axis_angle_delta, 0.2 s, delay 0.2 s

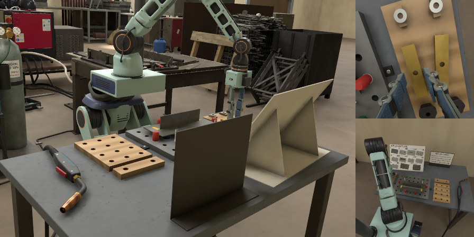R 461 239 57, 0 0 -100, 1 100 0, 38. Base. Camera 1360 -931 488, -69 65 -31, 67 74 7

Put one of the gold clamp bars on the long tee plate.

position: 0.0 0.2 -2.4; rotation: 0.48 -0.55 0.68 0.2
base: 0.0 0.0 0.0
